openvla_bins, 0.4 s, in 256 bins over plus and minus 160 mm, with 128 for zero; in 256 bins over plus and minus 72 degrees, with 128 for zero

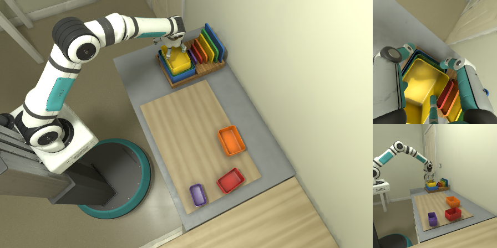R -83 -423 1148, -16 -13 98, 98 -12 14, 136, tips 0 -74 147, 29 -9 147, 44 61 147, -50 60 147, -77 -20 146. Base. Camera 1104, 2 -35 -94

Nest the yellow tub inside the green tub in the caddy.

133 133 163 121 125 129 236 128 128 128 128 128 128 128 128 128 128 128 128 128 128 128 128 128 128
